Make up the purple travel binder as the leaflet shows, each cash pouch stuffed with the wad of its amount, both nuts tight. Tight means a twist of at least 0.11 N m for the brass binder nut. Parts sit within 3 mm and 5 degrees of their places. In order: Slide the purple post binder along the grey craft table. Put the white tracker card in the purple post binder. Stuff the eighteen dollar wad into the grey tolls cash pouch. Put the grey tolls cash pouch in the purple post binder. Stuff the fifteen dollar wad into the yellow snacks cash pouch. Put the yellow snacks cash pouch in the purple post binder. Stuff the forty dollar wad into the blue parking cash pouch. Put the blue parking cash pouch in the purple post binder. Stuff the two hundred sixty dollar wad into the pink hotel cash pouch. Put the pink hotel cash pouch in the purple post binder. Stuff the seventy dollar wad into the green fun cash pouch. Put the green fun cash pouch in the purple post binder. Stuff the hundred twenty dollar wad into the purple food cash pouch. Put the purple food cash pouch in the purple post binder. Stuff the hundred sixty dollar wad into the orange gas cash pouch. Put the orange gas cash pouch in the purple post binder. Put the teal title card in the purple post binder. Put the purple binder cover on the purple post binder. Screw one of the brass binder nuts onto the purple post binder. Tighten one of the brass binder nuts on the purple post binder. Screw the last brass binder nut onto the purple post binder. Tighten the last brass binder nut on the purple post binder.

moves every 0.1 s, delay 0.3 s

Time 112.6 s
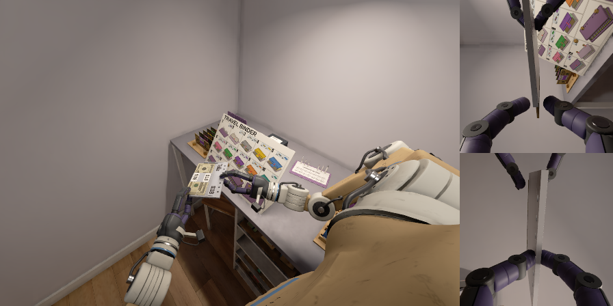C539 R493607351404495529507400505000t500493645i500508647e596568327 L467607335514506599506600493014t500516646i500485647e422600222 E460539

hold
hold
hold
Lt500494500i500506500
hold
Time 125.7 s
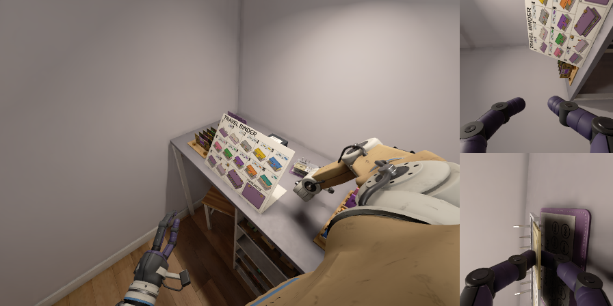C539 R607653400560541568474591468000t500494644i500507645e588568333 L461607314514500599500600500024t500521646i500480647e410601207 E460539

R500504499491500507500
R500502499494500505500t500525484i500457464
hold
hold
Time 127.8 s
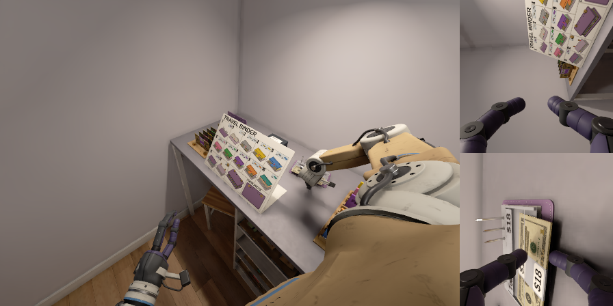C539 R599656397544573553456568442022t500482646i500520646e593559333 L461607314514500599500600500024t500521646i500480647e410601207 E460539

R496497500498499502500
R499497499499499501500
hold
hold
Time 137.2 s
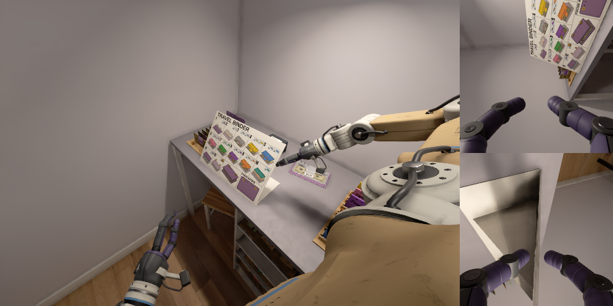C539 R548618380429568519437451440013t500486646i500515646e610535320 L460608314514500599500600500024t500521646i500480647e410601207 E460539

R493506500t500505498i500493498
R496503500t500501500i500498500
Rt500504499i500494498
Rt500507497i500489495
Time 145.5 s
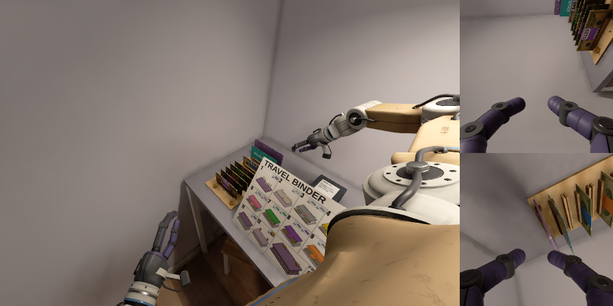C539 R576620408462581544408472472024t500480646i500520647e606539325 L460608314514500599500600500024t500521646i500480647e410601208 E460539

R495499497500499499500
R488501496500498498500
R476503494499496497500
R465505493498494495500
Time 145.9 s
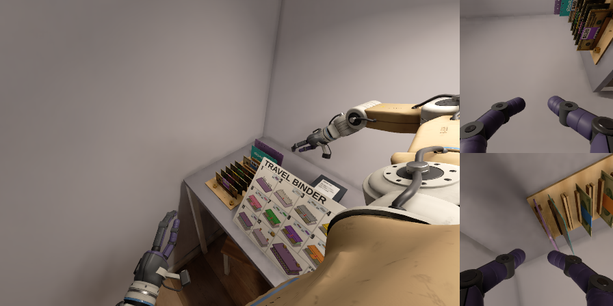C539 R576620408462581544408472472024t500480646i500520647e606539325 L461608314514500599500600500024t500521646i500480647e410601207 E460539

R453507493497492493500
R444510493496491492500
R440510493496490492500
R440510494496489492500
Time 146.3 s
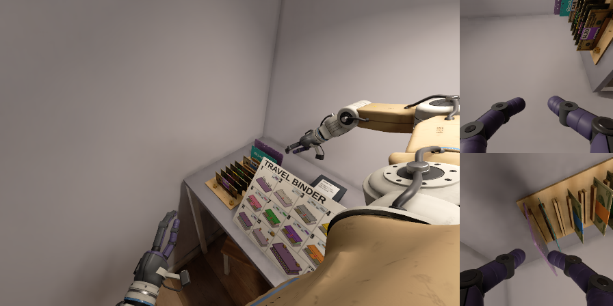C539 R565622406464584540409477467024t500480646i500520647e602541329 L460608314514500599500600500024t500521646i500480647e410601207 E460539

R439510494496489492500
R439511493496489492500
R439512490496489491500
R444512488497490490500e442507520
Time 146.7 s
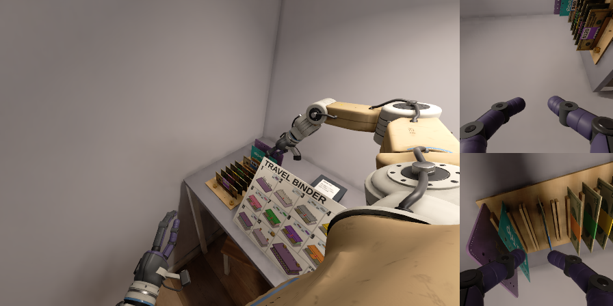C539 R540628404468590530413484454024t500480646i500520647e588549339 L461608314514500599500600500024t500521646i500480647e410601207 E460539

R452511485499491491500
R462510482501492492500
R477508483501494494500
R488504487501496495500
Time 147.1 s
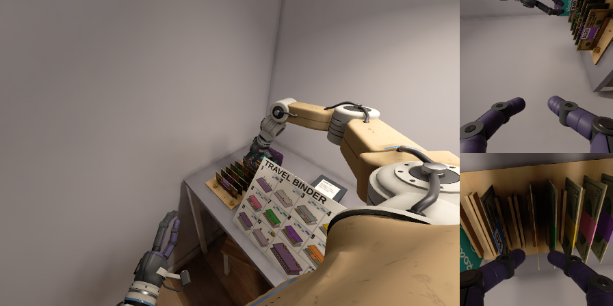C539 R516634400476595521419493442024t500480646i500520647e566552347 L461608314514500599500600500024t500521646i500480647e411601207 E460539

R495501493
hold
R500499497
hold
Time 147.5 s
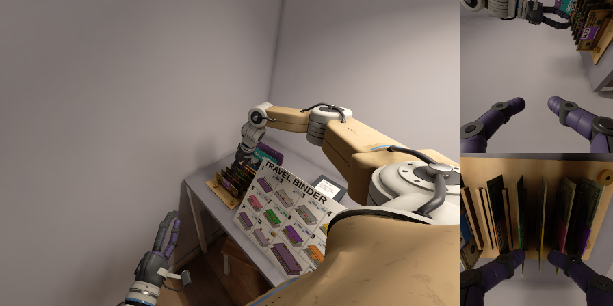C539 R508637395483596521424500436024t500480646i500520647e560554348 L461608314514500599500600500024t500521646i500480647e411601207 E460539

hold
R499501499t500506500i500495500
R498504500
R496508500499500501500t500506500i500495500
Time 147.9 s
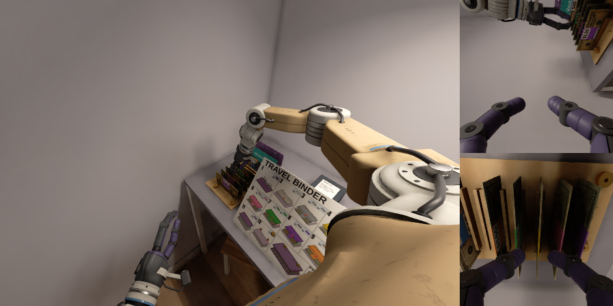C539 R508637394483596521423500436024t500480646i500520647e560554348 L461608314514500599500600500024t500521646i500480647e411601207 E460539

R496510500t500506500i500495500
R498512499t500506500i500495500
R499513498t500506500i500495500
R500510498t500506500i500495500
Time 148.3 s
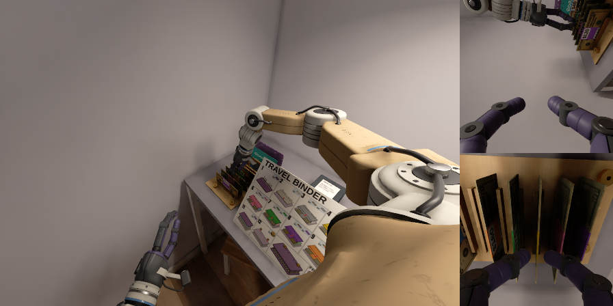C539 R506641395482596519423499436011t500487646i500515647e558556348 L461608314514500599500600500024t500521646i500480647e411601207 E460539

R500506499i500495500
R500502498i500494500
Rt500512494i500482491
Rt500524485i500467478
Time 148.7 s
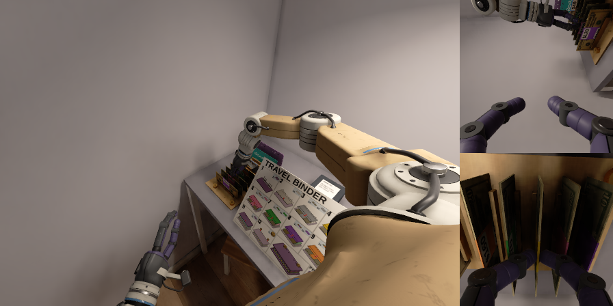C539 R506646395482596519423499436000t500494647i500510647e556558347 L461608314514500599500600500024t500521646i500480647e411601207 E460539

Rt500532476i500457464
R500497498t500531478i500458466
R500492498i500457466
R500483499
R500471498
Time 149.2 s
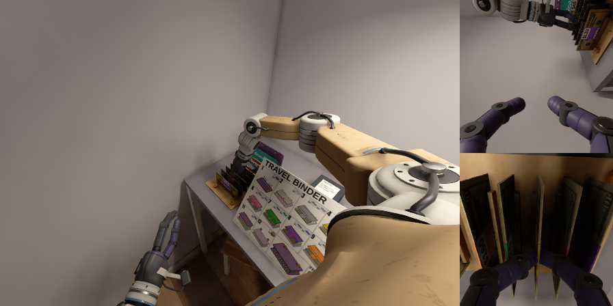C539 R506646395482596520424499436000t500496645i500508646e556559347 L461608314514500599500600500024t500521646i500480647e411601207 E460539

R499460498501500500500
R498455498501500502500
R496451498502499505500
R494445495504498510500
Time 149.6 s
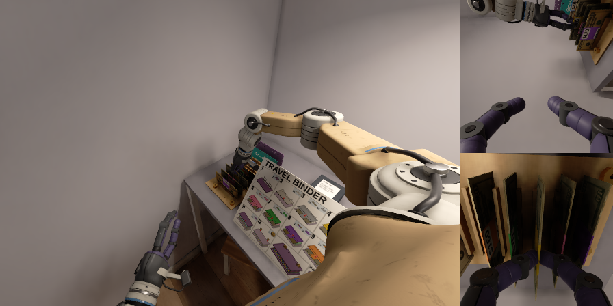C539 R506638395482596520423499436000t500496645i500508646e559554348 L461608314514500599500600500024t500521646i500480647e411601207 E460539

R495439491505498516500
R505437483505499521500
R517442474502500523500
R526448465498501526500
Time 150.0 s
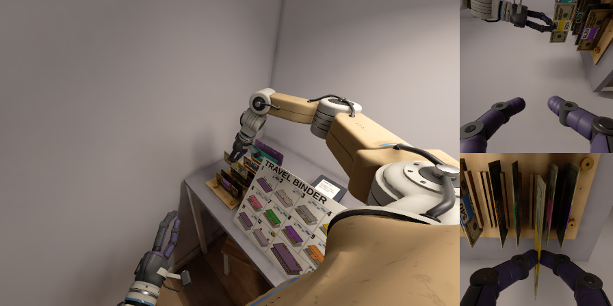C539 R504617394471593524425494434000t500496645i500508646e571547347 L461608314514500599500600500024t500521646i500480647e411601207 E460539

R527458458493502527500
R515469455487503528500
R497480456481503528500
R475490464477504527500
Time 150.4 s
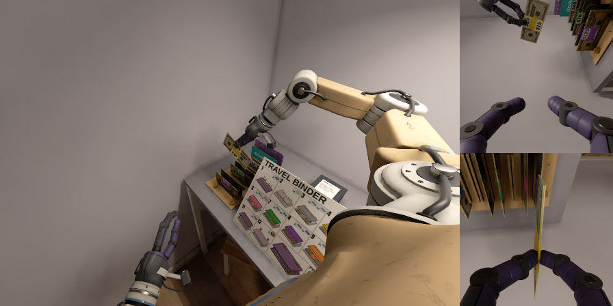C539 R510594383443578527430471435000t500496645i500508646e599540332 L461608314515500599500600500024t500521646i500480647e411601207 E460539

R457497472475505525500
R443502480475505521500
R439504486477504518500
R442504490480504515500
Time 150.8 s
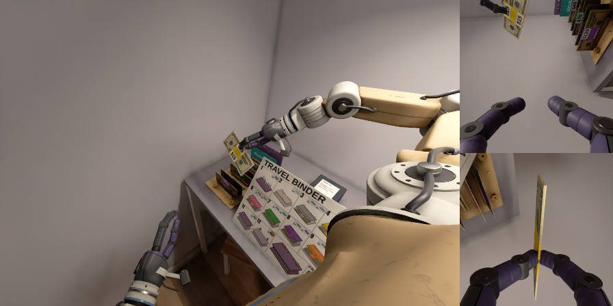C539 R505587368419557513444431454000t500496645i500508646e605537325 L460608315514500599500600500024t500521646i500480647e410601208 E460539

R451503493484504511500e469518524
R464502495489503508500e475513517
R478500497494502505500
R490500498497501502500
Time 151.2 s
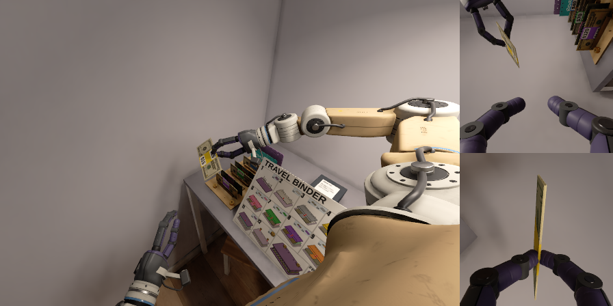C539 R482588362408539503461410482000t500496645i500508646e594546335 L461608314514500599500600500024t500521646i500480647e411601207 E460539

hold
hold
hold
hold
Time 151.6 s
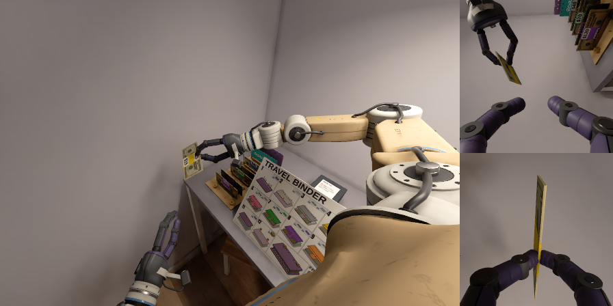C539 R474589362406535502465407490000t500496645i500508646e590549338 L461608314514500599500600500024t500521646i500480647e411601207 E460539

hold
B496500500
B488500500
B478500500
R502497495 B469500500
B461501500
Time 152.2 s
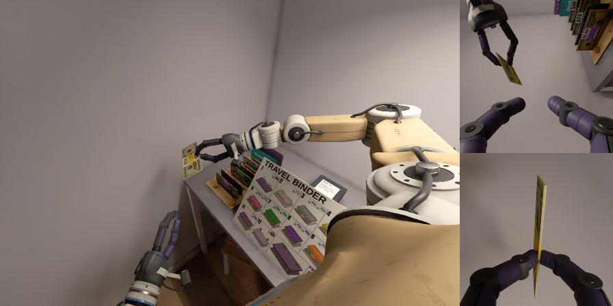C539 R474589361406535502465407491000t500496645i500508646e591549337 L461608314514500599500600500024t500521646i500480647e412601206 E460539

Rt500529480i500457465 B452501500
B445501501
B441500501
B436500500
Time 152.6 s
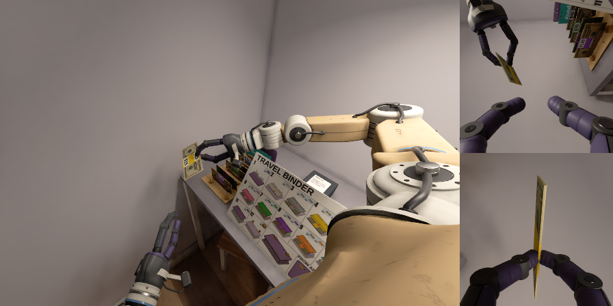C539 R474589361406535502465407490000t500496645i500508646e593548335 L462608314514500599500600500024t500521646i500480647e413601204 E460539

B431501500
B428501500
B427501500
B428501501
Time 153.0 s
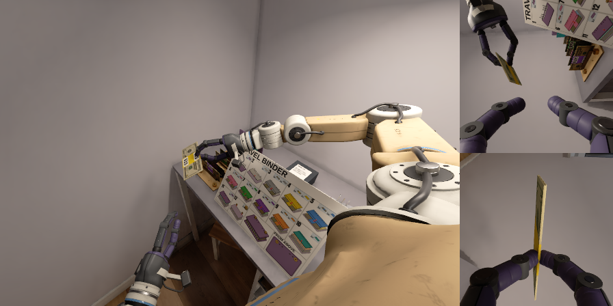C539 R474589361406535502465407490000t500496645i500508646e593549335 L461608314514500599500600500024t500521646i500480647e414601204 E460539

B430501501
B431501500
B436501500
B440500500
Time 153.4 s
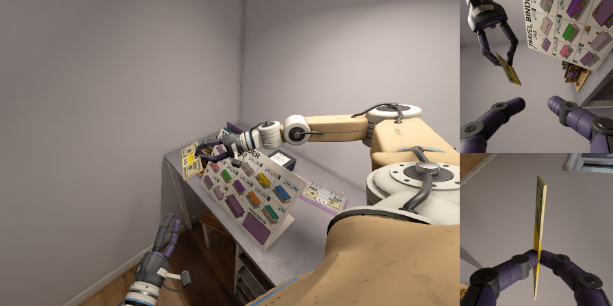C539 R473589362406534502465407490000t500496645i500508646e592549336 L461608314514500599500600500024t500521646i500480647e413601205 E460539

B444500500
B453501500
B460501501
B469500501
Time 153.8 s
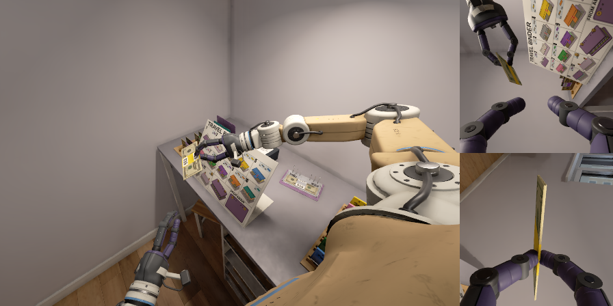C539 R473589362406534502466407490000t500496645i500508646e591549337 L461608315514500599500600500024t500521646i500480647e412601206 E460539

B478500500
B487500500
hold
hold
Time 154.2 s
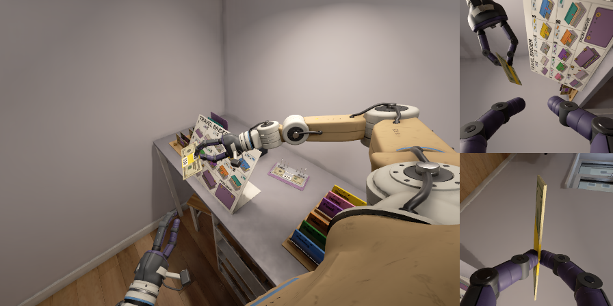C539 R473589362406534502466407490000t500496645i500508646e589549339 L460608315514500599500600500024t500521646i500480647e411601208 E460539

hold
hold
hold
hold
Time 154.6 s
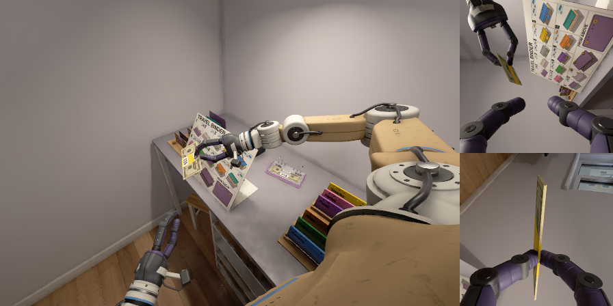C539 R473589362406535502465407490000t500496645i500508646e589549338 L461608315514500599500600500024t500521646i500480647e411601208 E460539

hold
hold
R495501499501499501500 L500499502
R489505499503497504500 L501499507
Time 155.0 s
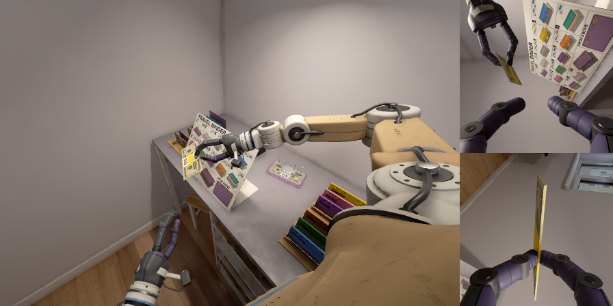C539 R473589362406535502465407490000t500496645i500508646e590549338 L461608314514500599500600500024t500521646i500480647e411601208 E460539

R479513499505495508500 L502498516
R472521500505495513500i500456464 L502498523
R477533499501500520500 L503499526
R490542495495506524500 L503499525
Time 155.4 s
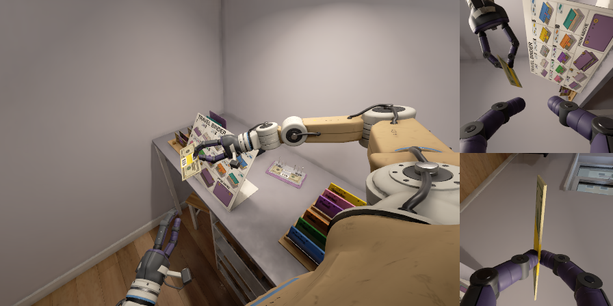C539 R470591362405531500469406487000t500496645i500508646e585552340 L461608317514500599500600500024t500521646i500480647e412601210 E460539

R513539488491515522500 L503498519
R531526484489522517500 L502498510
R540511481490525510500 L501498503
R537499482494523503500
